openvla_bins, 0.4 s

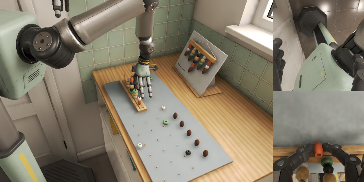R 5 -18 1124, -20 85 49, 49 52 -70, 13, tips 0 -17 144, 23 97 134, 0 14 146, -23 92 138. L -283 -300 764, -11 88 46, 23 47 -85, 126, tips 0 76 145, 23 -74 147, 0 -74 147, -23 -74 147. Camera 728, 1 -78 -63

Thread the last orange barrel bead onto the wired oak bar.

128 107 110 128 128 128 0 128 125 129 128 127 128 128 132 130 128 130 126 128 128 128 128 128 128 255 128 128 128 128 128 128 128 128 128 128 128 128
